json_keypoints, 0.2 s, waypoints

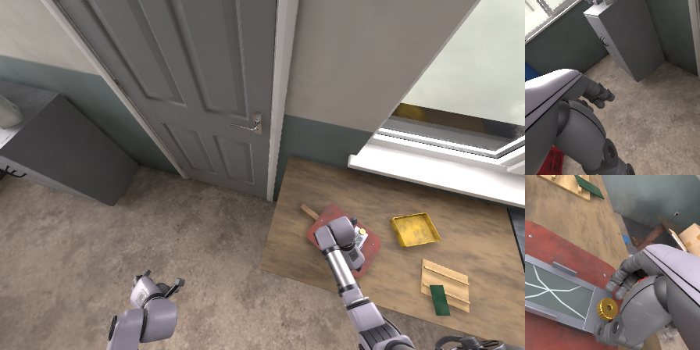R 202 -374 61, 0 0 -100, -92 -40 0, 41, tips 15 19 124, 23 75 125, 5 75 125, -11 40 66, -27 37 59. L 293 325 179, 13 2 -99, -61 -79 -9, 96, tips 15 12 123, 26 -105 124, 5 -106 125, -16 -106 122, -40 -102 103. Base. Head -15 63. Camera 221 -16 952, 44 -12 -89, -26 -97 0
{"right": {"points": [202.0, -373.9, 180.7, 230.3, -361.5, 60.7, 174.1, -386.2, 60.7], "thumb": [15.1, 18.7, 124.3], "index": [23.0, 75.3, 125.0], "middle": [5.0, 75.0, 125.4], "ring": [-11.3, 40.2, 65.7], "little": [-27.0, 37.3, 59.3]}, "left": {"points": [278.3, 323.4, 298.0, 257.8, 279.7, 173.7, 328.9, 370.8, 184.1], "thumb": [15.0, 12.0, 123.1], "index": [25.9, -105.4, 124.4], "middle": [5.0, -106.2, 125.3], "ring": [-16.1, -106.4, 121.7], "little": [-39.7, -102.0, 103.2]}, "base": [0.0, 0.0, 0.000], "head": [-0.261, 1.099]}

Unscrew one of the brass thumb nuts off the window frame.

{"right": {"points": [202.9, -374.2, 180.7, 230.7, -361.9, 60.8, 175.6, -386.4, 60.6], "thumb": [15.2, 19.8, 124.3], "middle": [5.0, 73.0, 125.4], "ring": [-11.5, 40.3, 65.2], "little": [-27.3, 37.3, 58.9]}, "left": {"points": [278.6, 323.1, 298.0, 258.1, 279.5, 173.8, 329.2, 370.5, 184.2]}, "base": [-0.1, -0.1, 0.000], "head": [-0.250, 1.099]}
